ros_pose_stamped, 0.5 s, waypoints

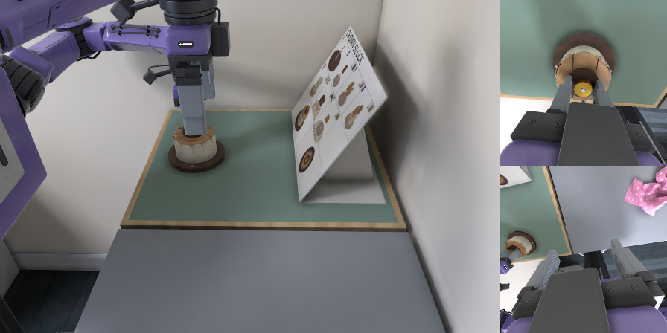R 489 16 343, 0 0 -100, 0 -100 0, 94. L 397 388 97, 0 0 -100, -11 -99 0, 40. Base. Camera 582 -494 614, -4 80 -59, 100 3 -3
right_pose: {position: {x: 0.4887, y: 0.0164, z: 0.3430}, orientation: {x: -1.000, y: 0.001, z: 0.000, w: 0.001}}
right_gripper: {position: 0.0940}
left_pose: {position: {x: 0.3973, y: 0.3875, z: 0.0970}, orientation: {x: 0.998, y: -0.056, z: -0.001, w: 0.001}}
left_gripper: {position: 0.0398}
base: {forward: 0.0000, left: 0.0000, turn_left: 0.000}

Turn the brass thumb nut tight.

right_pose: {position: {x: 0.4887, y: 0.0168, z: 0.3433}, orientation: {x: -1.000, y: 0.001, z: 0.000, w: 0.001}}
left_pose: {position: {x: 0.3980, y: 0.3870, z: 0.0971}, orientation: {x: 0.998, y: -0.057, z: -0.001, w: 0.001}}
left_gripper: {position: 0.0158}
base: {forward: -0.0004, left: -0.0001, turn_left: 0.000}
